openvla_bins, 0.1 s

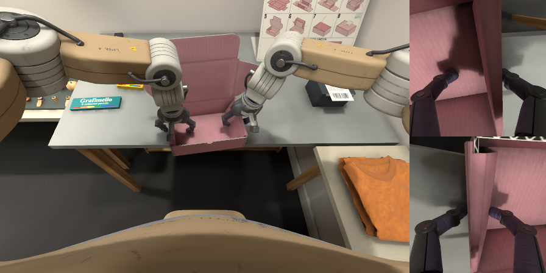R 106 -46 647, -16 35 92, -98 5 -19, 30, tips 0 -23 145, 0 24 145. L -97 -25 640, -5 34 94, -100 -2 -5, 60, tips 0 39 146, 0 -38 146. Base. Head 0 60. Camera 563, 0 -50 -87

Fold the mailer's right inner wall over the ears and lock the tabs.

128 128 128 128 128 128 25 128 128 128 128 129 128 128 128 128 128 128 128 133 128 128 128 128 128 128 128 128 128 128 128
